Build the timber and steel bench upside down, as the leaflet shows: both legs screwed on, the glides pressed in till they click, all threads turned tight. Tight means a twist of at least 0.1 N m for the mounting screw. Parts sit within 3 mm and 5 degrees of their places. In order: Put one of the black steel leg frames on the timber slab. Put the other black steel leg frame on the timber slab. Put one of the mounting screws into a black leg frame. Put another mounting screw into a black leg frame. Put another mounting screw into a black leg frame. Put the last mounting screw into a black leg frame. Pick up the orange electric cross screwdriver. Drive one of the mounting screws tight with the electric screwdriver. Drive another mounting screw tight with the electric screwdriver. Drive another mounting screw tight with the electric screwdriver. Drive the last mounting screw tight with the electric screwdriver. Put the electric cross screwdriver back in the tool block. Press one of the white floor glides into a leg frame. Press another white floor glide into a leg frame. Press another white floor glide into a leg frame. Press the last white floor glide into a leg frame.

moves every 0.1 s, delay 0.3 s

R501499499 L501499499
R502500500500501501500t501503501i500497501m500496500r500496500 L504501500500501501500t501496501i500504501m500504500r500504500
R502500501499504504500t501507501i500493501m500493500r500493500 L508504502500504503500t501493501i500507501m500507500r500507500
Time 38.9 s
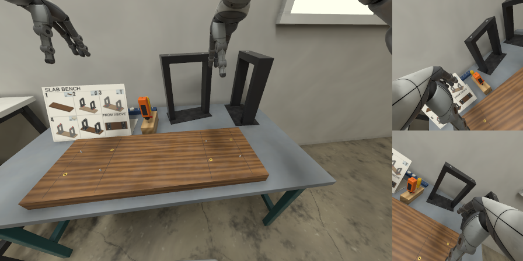C537 R513525359500600500497500600104t509490633i525612635m507613635r489613631e594501315 L408517362500600500503500400104t509510633i525388635m506387635r489387631e360517281 E498537

R504501504498507507500t502510500i500490500m500490500r500490500 L513507504499507505500t502490500i500510500m500510500r500510500
R505502506498509509500t502511500i500490499m500489500r500490500 L517511506499509507500t502490500i500510500m500511500r500510500
R506503508497511510500t501509500i500491499m500489500r500489500 L521514508499511509500t502490500i500510500m500511500r500511500
R506503508497512512500t501509500i500491500m500489500r500489500 L524516509499512510500t502490500i500510500m500511500r500511500
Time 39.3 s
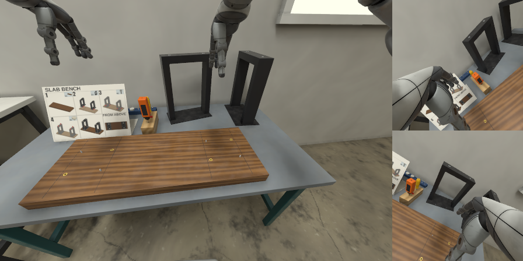C537 R513525360495600498502502600092t510497634i525604636m506606635r489606631e595502315 L411519363496600499498499400091t510503634i525396636m506394635r489394631e362518283 E498537

R507504509497513513500t501504500m500495500r500495500 L525517509499513510500t500496500i500501500m500501500r500505500
R507504509497513513500t501503500i500494500m500495500r500495500 L526517509498514510500t501482499i500508500m500505500r500504500
R507504509496513513500t501503500i500497500 L526517510499514511500t500499500i500501500m500502500
R507505510496513513500t500505500i500498500m500498500 L527517511499513511500t500499500i500503500m500504500r500503500
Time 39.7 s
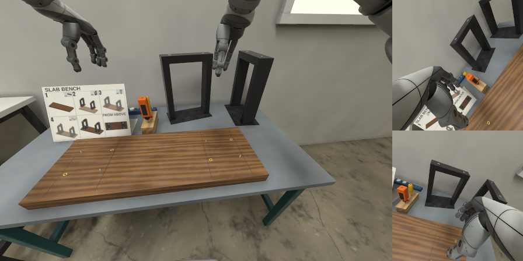C537 R514527364478597496519508598069t512508634i525593635m506593635r489593631e599506315 L419526367482598500481496402068t512491634i525407636m506406635r489407631e366519291 E498537

R508506511497514513500t501515499i500492500m500496499 L528516511499513511500t499505500i500500499m500502500
R508506511497514513500t500501500i500499500m500499500 L529515511499514511500
R508507511497513514500i500502500 L530515511499514512500
R509508511497513514500i500504500 L530515512499514512500e524501523
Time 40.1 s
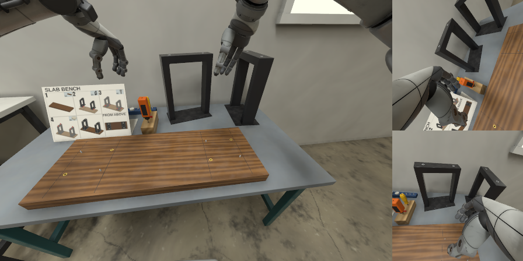C537 R516529369459591498536519592059t513514634i525588635m506590635r489591631e603510315 L430534372466594503463489408062t512488634i525410636m506409635r489409631e372521301 E498537

R510508512497513513500m500501500 L532515513499514512500e526499522
R509508513496513513500 L533514513500513512500e528501523
R510510515496513513500 L533512514500513513500
R511511516497513513500 L534512515500514513500
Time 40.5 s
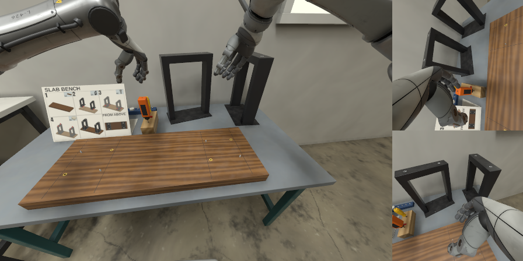C537 R519532374441581503548531582061t512512634i525590635m506589635r489591631e608515314 L442540378451587509447479418062t512488634i525410635m506410635r489410631e382521310 E498537

R511512516497513512500 L535511516500514513500
R511513516497512512500 L535509516500513514500
R511514517497512512500 L535508517499513514500
R512515519497512512500 L536507517499513514500
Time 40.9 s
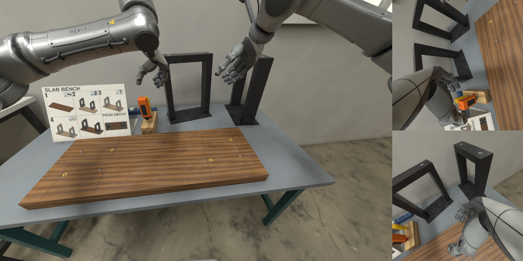C537 R523537382428569512555546570062t512512634i525590635m506590635r489591631e613522313 L456545385438576520437467430062t512488634i525410635m506410635r489410631e396521320 E498537

R512516520497511511500 L535506517500512514500
R512517520497510511500 L534505517500512514500
R511517519498510510500 L532504517499512514500
R510518519498511510500 L530505516499512515500
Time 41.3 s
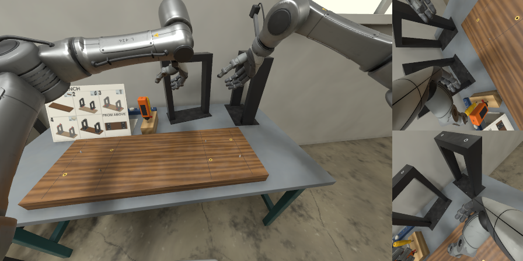C537 R528543391420556522557559558062t512512634i525590635m506590635r489591631e616528313 L471548393428562531434452442062t512488634i525410635m506410635r489410631e414521327 E498537

R509518519497511510500 L526505515499512515500
R508518519497511511500 L524505514498513515500e536499502
R507516517498510510500 L520506513498512513500
R506514514498509508500 L516505510499510511500
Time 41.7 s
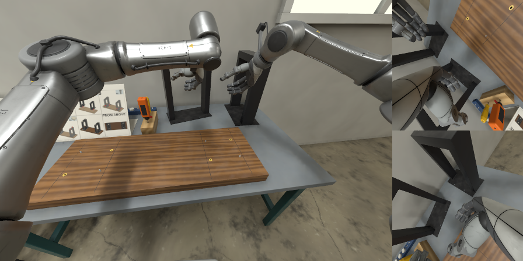C537 R532551400416545532555570546062t512512634i525590635m506590635r489591631e618535313 L484550401422546543438436455062t512488634i525410635m506410635r489410631e432521330 E498537

R504510510499507506500 L511504507499508508500
R502507507499505504500 L507502504500506506500
R501503503 L503501501500503503500
R500501500500501501500 L500500500500501501500
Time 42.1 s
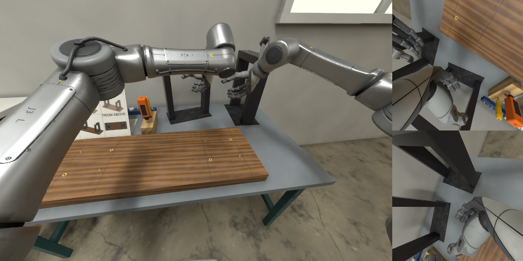C537 R535557407416535542551578537062t512512634i525590635m506590635r489591631e619540314 L492552407422534553444424466062t512488634i525410635m506410635r489410631e443521330 E498537

L499499499
hold
hold
hold
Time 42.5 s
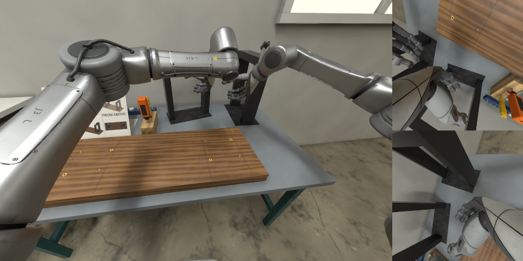C537 R536558408416533544550579535062t512512634i525590635m506590635r489591631e619541314 L493553408423531555446423467062t512488634i525410635m506410635r489410631e444521330 E498537

hold
R498498498 L497498498
hold
R498498498
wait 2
R499498499
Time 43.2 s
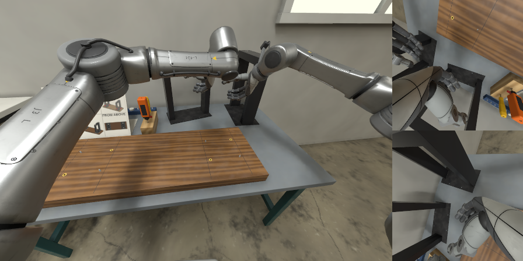C537 R536558408416533544550579535062t512512634i525590635m506590635r489591631e619541314 L493552407423531555445423467062t512488634i525410635m506410635r489410631e444521330 E498537

R499495499e498495501 L499496498e503499501
R499489499e499489501 L499490498e503493501
R499482499e499484501 L499483498e502486501
R499477498e498481502 L499477499e503481501
R499474498e498478502 L499473499e503478500
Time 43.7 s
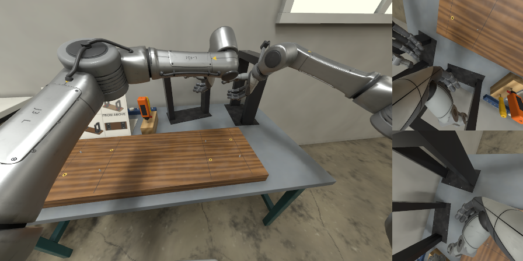C537 R535557408416533544550579535062t512512634i525590635m506590635r489591631e619539313 L493552407423531555446423467062t512488634i525410635m506410635r489410631e444520330 E498537

R499471499e497477502 L499471499e504477500
R499473499e497478503 L499474499e503479500
R498477499e498480502 L499477499e503481501
R499477499e498480502 L499477499e503480501
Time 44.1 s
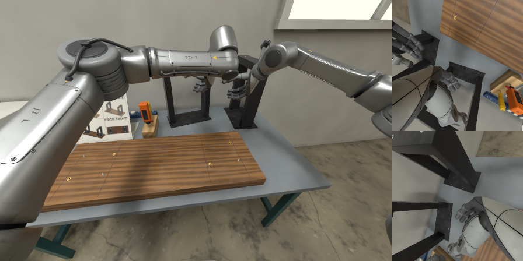C537 R536557408416533544550579535062t512512634i525590635m506590635r489591631e619538313 L493551407423531555446423467062t512488634i525410635m506410635r489410631e444519330 E498537

R499477499e498480502 L499477499e502480500
R499477498e498480502 L499477498e502481500
R499479498e498482502 L499479498e502482501
R499478499e498481502 L499478499e502481501
